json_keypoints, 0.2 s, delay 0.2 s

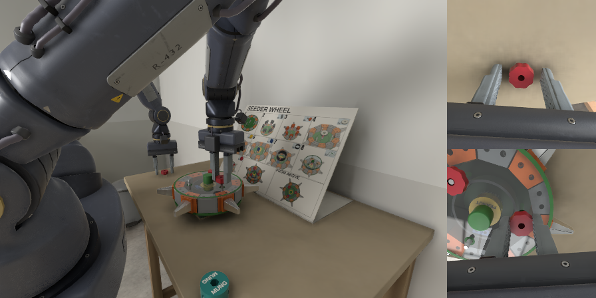R 415 -39 101, 0 0 -100, 43 -90 0, 26. L 351 329 16, 0 0 -100, -98 22 0, 48. Base. Camera 175 -487 300, 47 85 -24, 87 -49 -2
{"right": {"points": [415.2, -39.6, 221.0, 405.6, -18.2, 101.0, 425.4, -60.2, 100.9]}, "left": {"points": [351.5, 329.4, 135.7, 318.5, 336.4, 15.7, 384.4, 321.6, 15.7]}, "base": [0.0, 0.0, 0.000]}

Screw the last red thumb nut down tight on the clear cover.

{"right": {"points": [415.4, -39.6, 221.2, 411.3, -30.0, 101.3, 420.0, -48.5, 101.2]}, "left": {"points": [351.8, 329.0, 136.1, 336.9, 332.2, 16.1, 366.7, 325.5, 16.1]}}
